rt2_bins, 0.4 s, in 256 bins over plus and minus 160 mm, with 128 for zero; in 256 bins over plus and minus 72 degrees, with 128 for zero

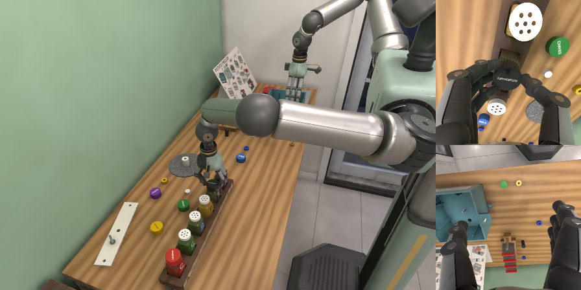R 400 -336 269, 1 0 -100, 0 100 0, 126, tips 0 -75 145, 23 74 147, 0 74 147, -23 74 147. L 603 184 115, -1 1 -100, 98 22 -1, 39, tips 0 27 145, 23 -20 146, 0 -30 147, -23 -19 145. Base. Camera 265 858 859, 33 -73 -60, -93 -37 -5

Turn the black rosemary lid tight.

0 128 128 128 128 128 128 0 128 128 128 128 128 128 128 128 128 128 128 128 128 127 127 127 128 41 206 128 128 128 128 128 128 128 128 128 128 128 128 128 128 128
